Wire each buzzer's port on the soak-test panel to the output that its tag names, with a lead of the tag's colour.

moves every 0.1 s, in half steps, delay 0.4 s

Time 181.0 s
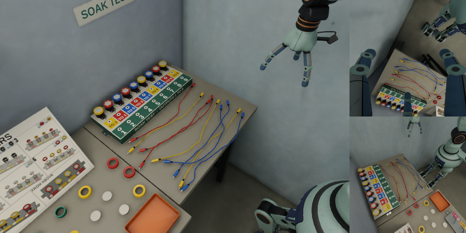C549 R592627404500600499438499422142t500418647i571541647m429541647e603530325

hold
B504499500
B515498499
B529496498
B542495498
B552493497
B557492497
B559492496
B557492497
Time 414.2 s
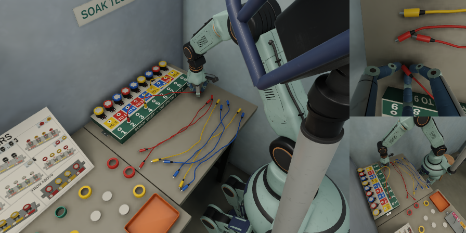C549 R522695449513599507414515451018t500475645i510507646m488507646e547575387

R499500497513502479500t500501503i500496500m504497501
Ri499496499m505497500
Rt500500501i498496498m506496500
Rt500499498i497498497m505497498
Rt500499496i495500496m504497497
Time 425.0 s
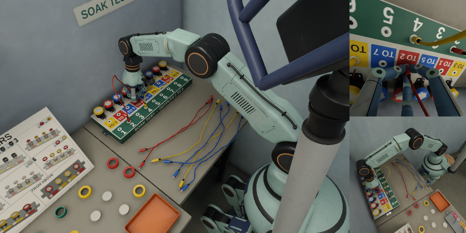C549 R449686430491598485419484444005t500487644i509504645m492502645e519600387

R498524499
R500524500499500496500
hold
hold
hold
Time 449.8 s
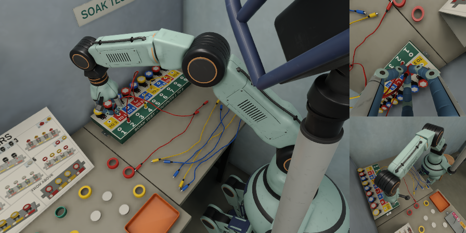C549 R438663389511599503410508544005t500490646i508506647m489505646e514587361

R498516499
hold
hold
hold
R500500500
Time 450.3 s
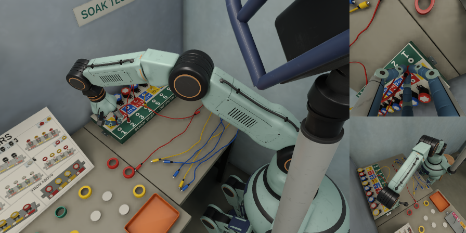C549 R437677389519598507410515542006t500489647i509505647m489505646e507597361

hold
hold
hold
hold
hold
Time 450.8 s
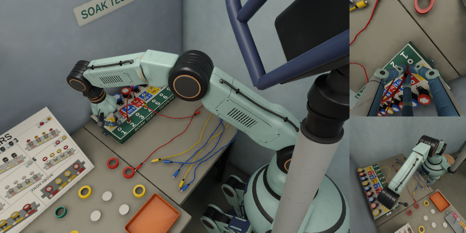C549 R437677389519598507410515542006t500489647i509505647m489505646e507597361

hold
hold
hold
hold
hold
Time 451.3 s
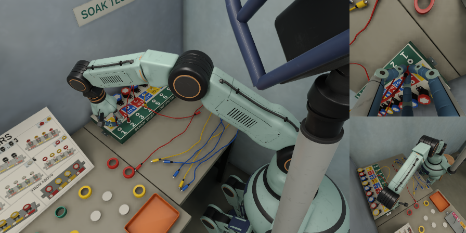C549 R437678389519598507410515542006t500489647i509505647m489505646e507597361

hold
R500504500501500496500
R500510500504500495500
R500516500504500495500
R503518499502500494500
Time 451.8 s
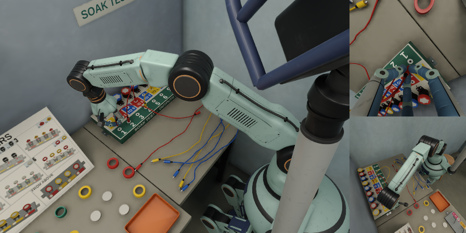C549 R437677389519598507410515542006t500489647i509505647m489505646e507597361

R502520501502500494500
R500520500
R498516499
R500514500
R500516500t500516492i479488485m519489487
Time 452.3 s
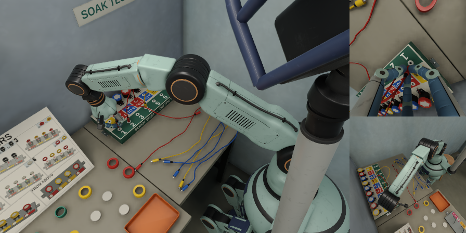C549 R437680389523597509411517542006t500489647i509505647m489505646e505601361

R500520500t500518490i477487483m522488485
R500518500t500520489i475486481m524487483
R500518500t500521488i474485480m525487482
hold
Ri475485480
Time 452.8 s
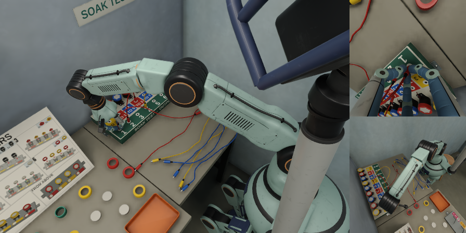C549 R437684389524597510411518542005t500489647i508505646m489504645e504603361

hold
hold
R500504500
R500498500
R500498500
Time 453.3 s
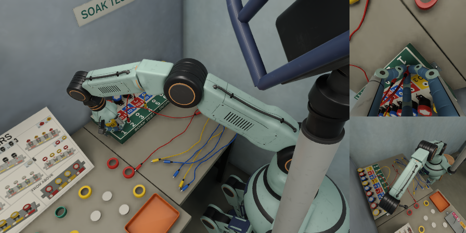C549 R437685389524597510411518542005t500489647i508505646m489504645e504603361

Rt500519489i478487483m523489484
Rt500515492i482489488m518491489
Ri482489487
hold
Ri481488487
R500498500
hold
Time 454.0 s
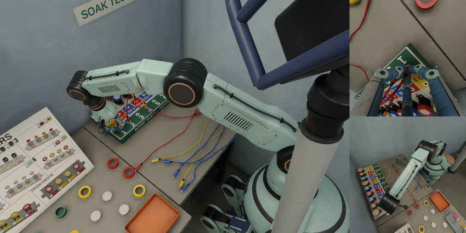C549 R437685389524596510411518542005t500489647i508506647m489504646e504603361

hold
Rt500493499i506503500m494503500
hold
Rt500493498
Rt500492498i506503499m494504499
Rt500490500i506503499m494505500
Rt500493502i507504500m493506501
Rt500497502i507504501
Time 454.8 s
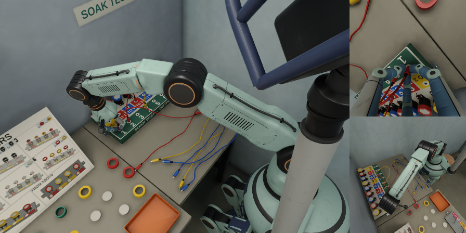C549 R437685389524596510411518542012t500485646i511507646m487506645e504603361

hold
hold
R502492501497500508500
R502484501495500515500
R504472501490500522500i501500500
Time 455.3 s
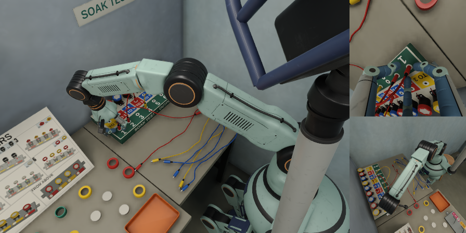C549 R437685389524596510411518542033t500474646i520512646m478512646e504603361

R503466499489498526500
R502468501490498524500
R502478501491500520500
hold
R500498500499500504500
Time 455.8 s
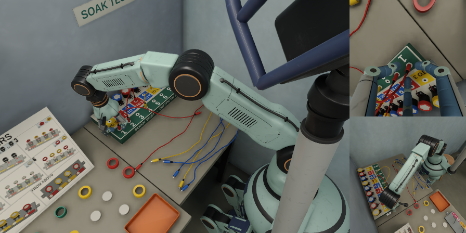C549 R437682389515599506410511542036t500475646i522513647m477513646e509595362

hold
hold
hold
R500496500
R500490500
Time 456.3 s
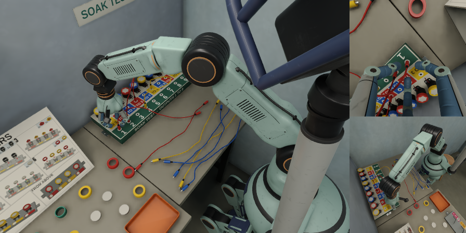C549 R437677389500600500409500541036t500475646i523513647m477513646e516586363

R500488500
R500488500
R500490500
R500490500
R500488500
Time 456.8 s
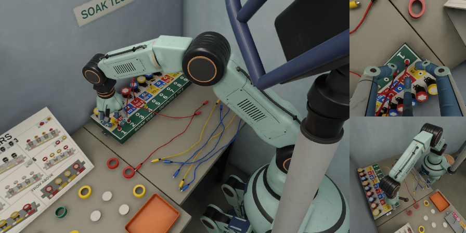C549 R437675389500600500409500541036t500475646i523513647m477513646e516586363

R500488500
R500488500
R500488500
R500490500
R500490500
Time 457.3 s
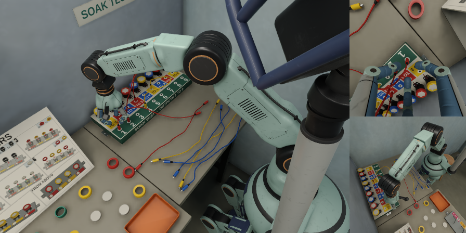C549 R437672389500600500409500541036t500475646i523513647m477513646e517585362

R500490500
R500488500
R500488500
R500490500
R500490500
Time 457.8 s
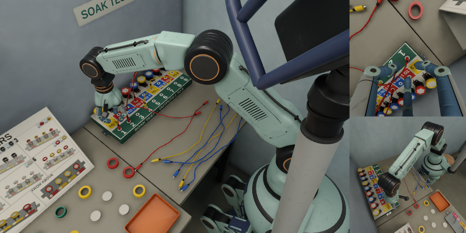C549 R437669389500600500409500541036t500475646i523513647m477513646e517584362

R500490500
R500488500
R500488500
R500490500
R500490500
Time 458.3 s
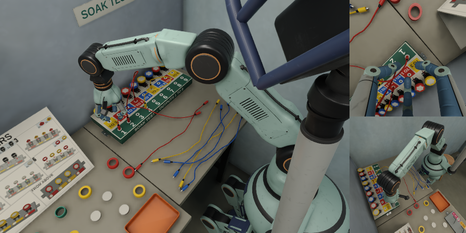C549 R437666389500600500409500541036t500475646i523513647m477513646e518583362

R500488500
R500488500
R500490500
R500490500
R500488500
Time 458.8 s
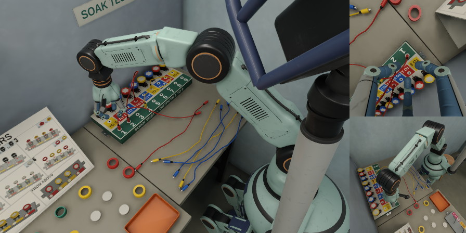C549 R437663389500600500409500541036t500475646i523513647m477513646e518583362

R500488500
R500490500
R500490500
R500488500
R500488500
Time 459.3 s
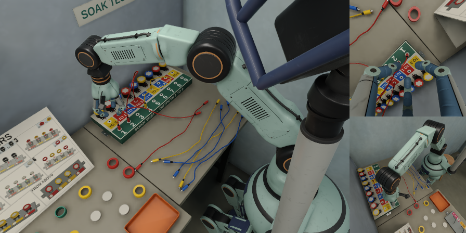C549 R437660389500600500409500541036t500475646i523513647m477513646e519582362

R500488500
R500490500
R500490500
R500490500
R500488500
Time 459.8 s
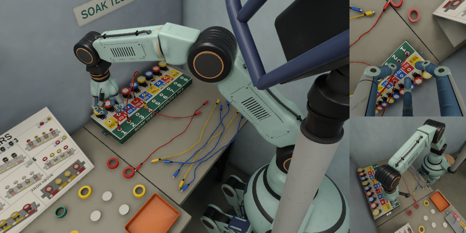C549 R437657389500600500409500541036t500475646i523513647m477513646e519582361

R500488500
R500490500
R500490500
hold
hold
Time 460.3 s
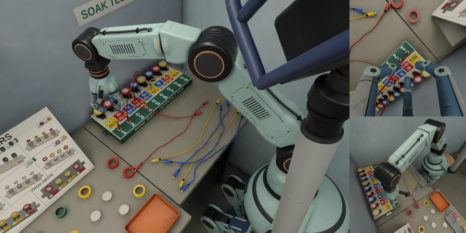C549 R437654389500600500409500541036t500475646i523513647m477513646e519581361

hold
R501492498t500487500i510506500m490506500
R503482499t500475500i520512500m480512500
R503468499t500473500i523513500m477513500
R504454499
R505440498500496500500
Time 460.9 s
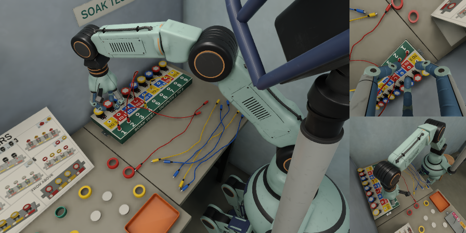C549 R437652389500600500409500541036t500475646i523513647m477513646e520581361

R505432498500490500500m497502500
R507428498501484498500
R516434501499480497500
R544448513499478497500
R575470528501478498500
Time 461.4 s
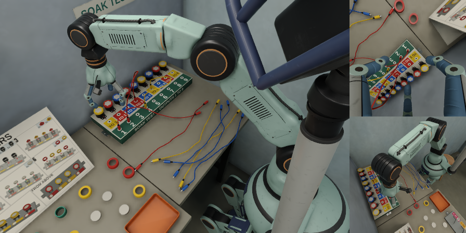C549 R438642389500600500408500540090t500447647i546526647m454526646e521580361

R593496536500478500500
R596520539500478500500
R595536539501478498500
R589544537501478498500
R587552536501478498500
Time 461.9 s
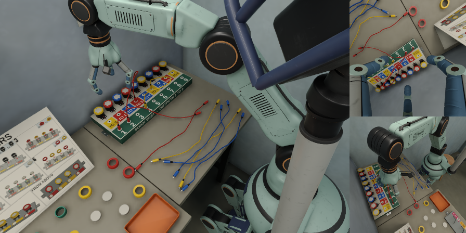C549 R448627392501600500402501522092t500446647i547527647m453527647e528573360

R587560536501478498500
R581564534501478498500
R578568531501478496500
R576568530501478496500
R577570533501478498500
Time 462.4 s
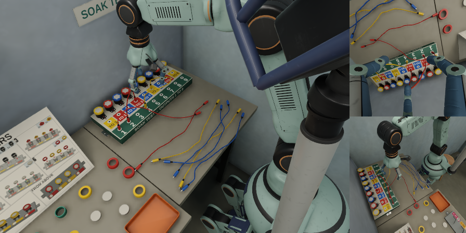C549 R473637402501600500400501501092t500446647i547527647m453527647e548561359

R577572533501478498500
R574572532501478498500
R571574528501478498500
R565578527501480498500
R548576521501482498500
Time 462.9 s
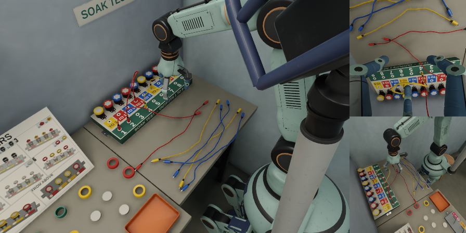C549 R495655411502600500402502480092t500446647i547527647m453527647e555558358

R532570513501486498500
R514550507503492499500
R506532502
R502516501
hold
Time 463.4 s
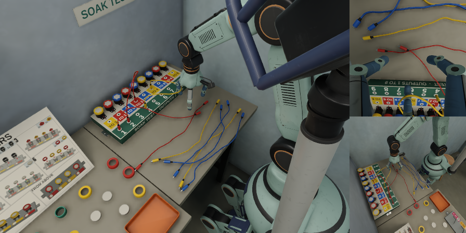C549 R513676418502600500408502461092t500446647i547527647m453527647e555560364

hold
hold
Rt500517500i488494500m511493500
Rt500515501i489494501m510494501
Rt500515501i490494501m510494501
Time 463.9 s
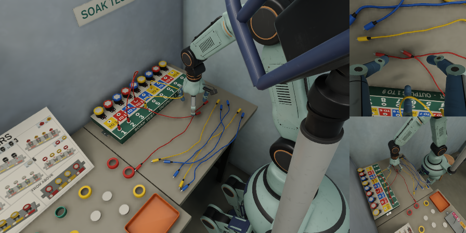C549 R515684419503600501409503458092t500446647i547527647m453527647e553562367

Rt500513500i491495500m509495500
Rt500514499i490494500m510494500
Ri490494499m510494499
Ri491495499m509494499
Ri494496499m508495499
Rt500501500
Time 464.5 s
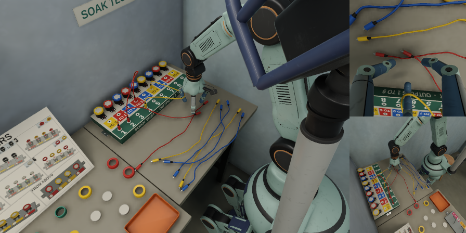C549 R515684419503600501409503458064t500464648i536520648m463521647e553562367

Ri498499500
Rm503498500
hold
Rt500488500i508505500m491505500
Rt500484501i511506501m490506501
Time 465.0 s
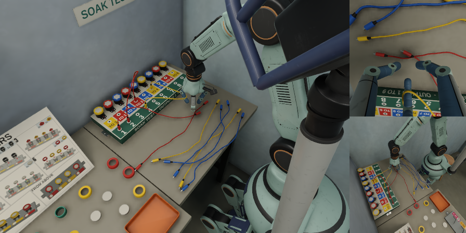C549 R515684419503600502409503458039t500475646i524514646m474515647e553562367

Rt500484501i511506501m490506501
Rt500483500i511506501m489506500
Rt500485499i510506500m490505499
Ri510506499m491505499
Ri509506499m493504499
Rt500498500
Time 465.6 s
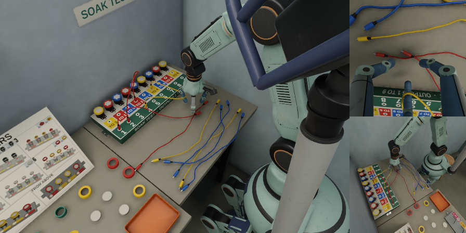C549 R515684419503600501409503458064t500459647i533519647m465521648e553562367

hold
hold
hold
R498490499i501500500
R497478501
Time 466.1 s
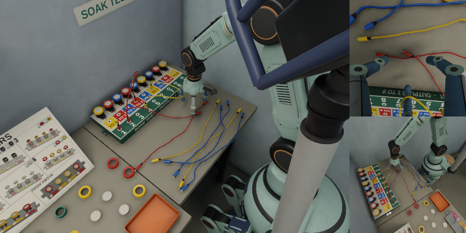C549 R515684419503600501409503458091t500446647i546527647m454527647e553562367

R494460504
R494442506
R491426508
R491416508
R498412499
R512418489
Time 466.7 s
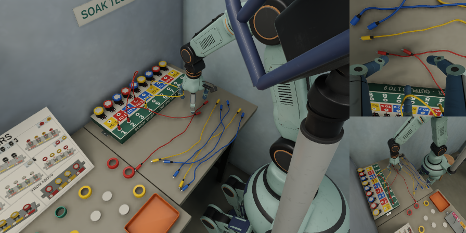C549 R514679419503600501409503458092t500446647i547527647m453527647e554561365

R538444471
R558470454
R569496446
R569520448m511488502
R541556467m504496500
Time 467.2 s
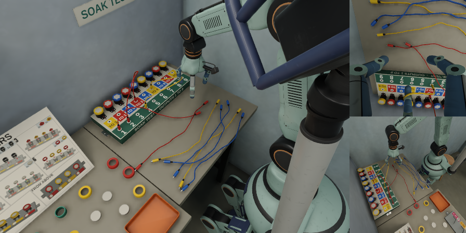C549 R514657420503600502409503458094t500446647i547527647m451530646e561556357

R512582489
R502594501m501499500
R494588506
R476576519
R457560534
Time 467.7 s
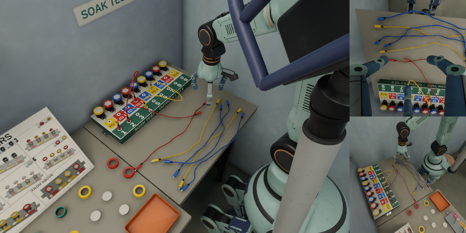C549 R528659408503600502409503458093t500446647i547527647m452528647e570552346

R450536542
R452518541
R464508530
R477504517
R489500507
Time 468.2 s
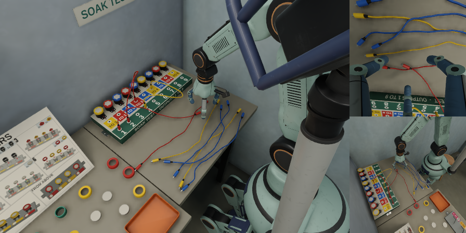C549 R523681412503600501409503458092t500446647i547527647m453527646e559558361

R497500503
R500500500
hold
Rt500511500i491495500m509495500
R500500500t500515501i489494501m510494501
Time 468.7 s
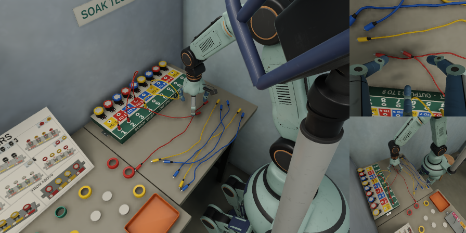C549 R515684419503600501409503458092t500446647i547527647m453527647e553562367

Rt500515501m510494501
Rt500514500i490494500m509495500
Rt500514500i490494500m509495500
Rt500513499i490494499m510495499
Ri491495499m509495499
Ri493496499m508495499
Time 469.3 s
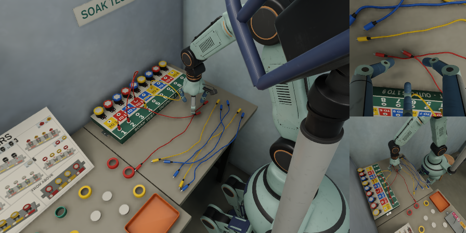C549 R515684419503600501409503458068t500461648i537522648m463521647e553562367

Rm505497500
hold
hold
hold
R505506498
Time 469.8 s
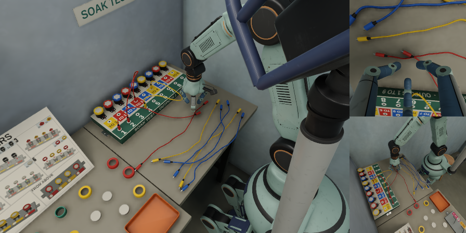C549 R515684419503600501409503458039t500475647i525514647m475514646e553562367

R511512493499498502500
R514520490499496502500
R517528489500496500500
R514532490
R511530493500498500500
R505522498
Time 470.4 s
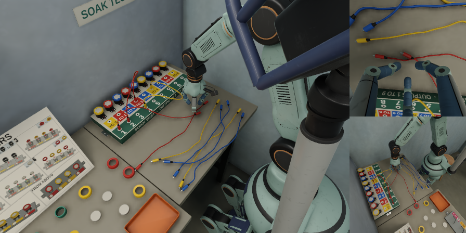C549 R516685418502600501409503458036t500475647i523513646m477513647e553562367

R503512499
R500506500
hold
hold
hold
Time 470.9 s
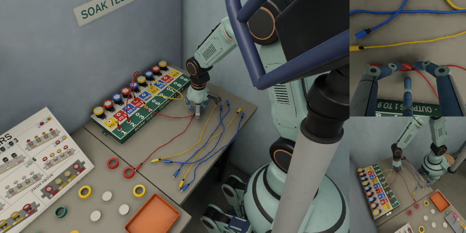C549 R519693416502600501411502455036t500475647i523513646m477513647e552563370

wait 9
R500508500i493496501m507496501
R500514500
R500512500i493496501m508495501
Ri491495500m509495499
Rt500501500i492496501m508495500
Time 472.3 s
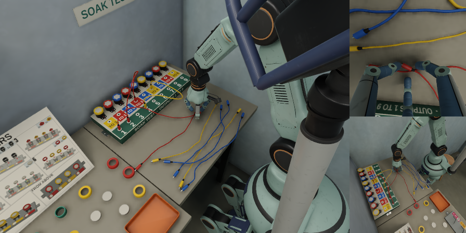C549 R519694416502600501411503455036t500475647i523513646m477513647e551564370

Ri492496500m508495499
Ri492495500m507496499
Ri491494498m506497498
Rt500502500i492494496m506498496
R499508502500500500500t500503500i493494495m505500496
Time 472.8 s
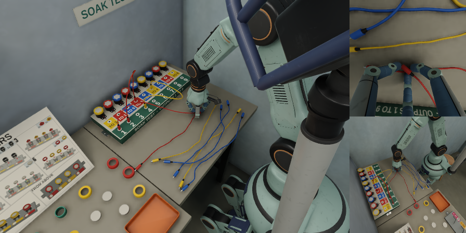C549 R519695416502600501411502455019t500475647i512507648m488507648e551564371

Rt500504499i498497496m504502496
Rt500505498i501500497m505503496
Rt500506498i503501498m506504496
R500504500
hold
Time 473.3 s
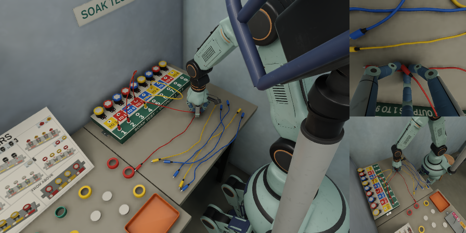C549 R519695416502600501411502455016t500475647i509505647m489505647e551564371

Rt500496501i496498501m498496503
Rt500493502i492496500m499490502
Rt500491502m500485500
Rt500492502i492496500m499487500
Rt500497501i495498500m499493501
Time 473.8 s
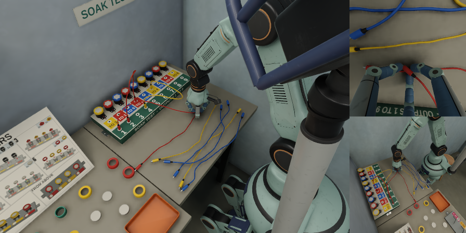C549 R519695416502600501411503455016t500479646i513507646m493509644e550565371

R500502500501500498500t500502500i500501501m500504501
R500502500502500494500
R499502497505500487500t500506498i508504500m499517500
R495500496510500476500t500504499m499517500
R495500496515500469500i509503500m499516499
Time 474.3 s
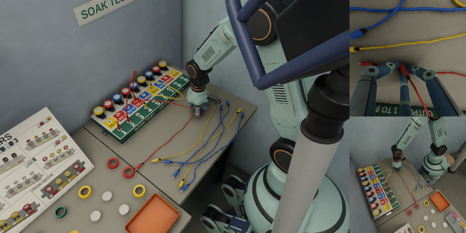C549 R519695416502600501411503455015t500470648i504502647m490495647e550564371

R494500498517500468500i509503500m498513500
R494500498518500466500m497506501
R494500498518500466500t500499500i500501501m495497504
R492500497519500464500i496499501m497486502
R494502498517500468500i494498500m501484500
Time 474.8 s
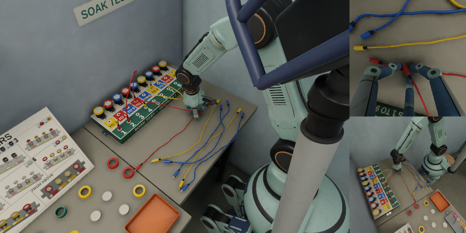C549 R519695416521597510413524456019t500476647i512506646m491513645e546566370

R498502499511500480500m501483499
R500500500m502496500
Ri498499500m500504501
R500500500i499500500m500509501
hold
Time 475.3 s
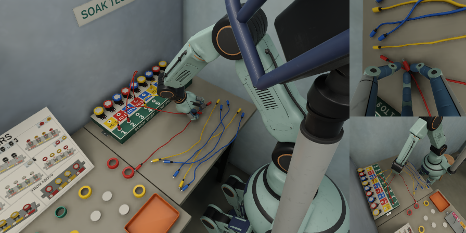C549 R518694416549584524425554462017t500475647i512506647m489502646e535573370

hold
hold
R498500499506500487500
R496502499514502473500
R494502498517502468500
